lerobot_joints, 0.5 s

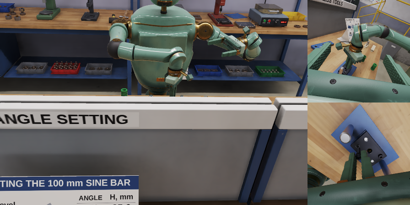R joints 99 7 -90 84 125 -110 -127, 480 20 121, 1 -1 -100, 86 -51 1, 11. L joints 24 65 8 123 -63 61 -50, 423 224 350, 32 -94 -7, -93 -33 13, 110. Torso joints 308. Base. Camera 1631 -186 806, -84 8 -53, 7 100 4
{"right_j1.pos": 98.8, "right_j2.pos": 7.3, "right_j3.pos": -90.2, "right_j4.pos": 84.4, "right_j5.pos": 125.3, "right_j6.pos": -110.1, "right_j7.pos": -126.9, "right_grip.pos": 10, "left_j1.pos": 23.8, "left_j2.pos": 65.1, "left_j3.pos": 8.1, "left_j4.pos": 123.2, "left_j5.pos": -63.0, "left_j6.pos": 61.1, "left_j7.pos": -50.5, "left_grip.pos": 100, "t1.pos": 308.3, "forward.pos": 0.0, "left.pos": 0.0, "turn_left.pos": 0.0}

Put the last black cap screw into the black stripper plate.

{"right_j1.pos": 97.7, "right_j2.pos": 7.4, "right_j3.pos": -90.1, "right_j4.pos": 84.4, "right_j5.pos": 124.4, "right_j6.pos": -109.4, "right_j7.pos": -127.3, "right_grip.pos": 0, "left_j1.pos": 23.8, "left_j2.pos": 65.1, "left_j3.pos": 8.1, "left_j4.pos": 123.2, "left_j5.pos": -63.0, "left_j6.pos": 61.1, "left_j7.pos": -50.5, "left_grip.pos": 100, "t1.pos": 308.3, "forward.pos": 0.0, "left.pos": 0.0, "turn_left.pos": 0.0}
